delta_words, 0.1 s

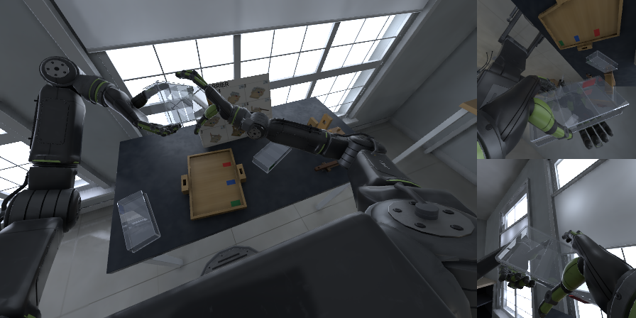R -156 281 398, -97 20 -10, -22 -78 59, 96, tips 15 -33 110, 21 127 110, 4 127 111, -13 128 107, -30 123 86. L -184 270 369, 96 -2 29, -19 -79 58, 91, tips 15 11 123, 21 -94 125, 4 -95 126, -12 -95 122, -28 -106 101. Base. Camera 661, 0 81 59, 100 0 0

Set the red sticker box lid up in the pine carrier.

R left 2 tipaway 0t500499500i500500500m500500500r500500500l501500500 L right 0 tipaway 0 close 15t497470503i500522500m500512499r500506500l500501501 B500500500
